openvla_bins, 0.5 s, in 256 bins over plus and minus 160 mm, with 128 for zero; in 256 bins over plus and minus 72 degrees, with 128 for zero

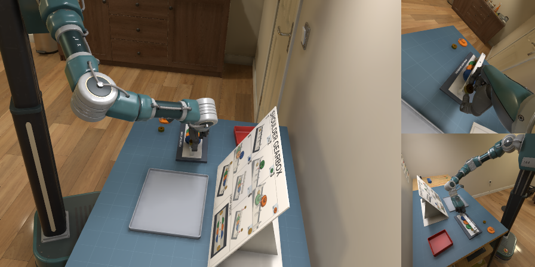R -26 40 1248, -6 82 57, -10 -57 82, 17, tips 17 24 107, 17 69 107, 6 43 74, -10 40 66, -21 40 59. Base. Camera 801, 7 -82 -57

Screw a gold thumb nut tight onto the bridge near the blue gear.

128 127 128 129 115 120 46 128 128 128 128 128 128 128 128 128 128 128 128 128 128 128 128 128 128
